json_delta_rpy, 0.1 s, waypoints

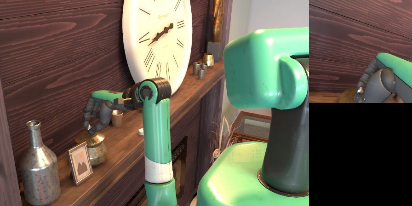R 638 -308 120, 44 20 -87, 87 -31 37, 4, tips 22 40 153, 25 73 155, 9 56 79. Camera -2 390 580, 47 -80 -38, -86 -51 1

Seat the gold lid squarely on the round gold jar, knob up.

{"arm": {"position": {"x": 0.0, "y": 0.0, "z": 0.4}, "rotation": {"roll": -0.1, "pitch": 0.5, "yaw": 0.3}, "grip": 0.07, "thumb": {"thumb_x": -0.2, "thumb_y": -3.0, "thumb_z": 0.4}, "index": {"index_x": -0.2, "index_y": 2.9, "index_z": 0.4}, "middle": {"middle_x": 0.0, "middle_y": 0.0, "middle_z": -0.1}}}
